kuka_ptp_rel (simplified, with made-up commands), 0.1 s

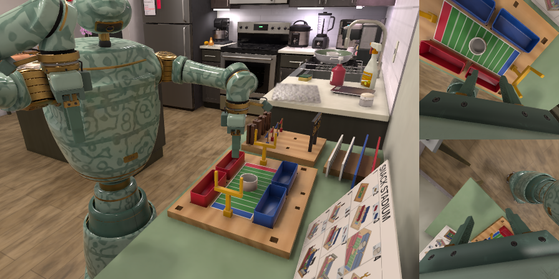R joints 122 56 -82 109 -125 143 107, 429 -272 346, 1 1 -100, -97 26 -1, 71. L joints 89 29 -70 93 130 -133 -36, 526 139 184, 1 0 -100, 56 -83 0, 48. Torso joints 284. Base. Camera 993 -480 566, -62 67 -41, 73 68 0

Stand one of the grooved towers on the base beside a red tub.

R: PTP_REL {A1 -0.13, A2 -0.01, A3 0.01, A4 -0.01, A5 -0.02, A6 -0.08, A7 0.04}
L: PTP_REL {A1 -0.48, A2 4.75, A3 0.41, A4 4.00, A5 0.96, A6 0.36, A7 3.65}
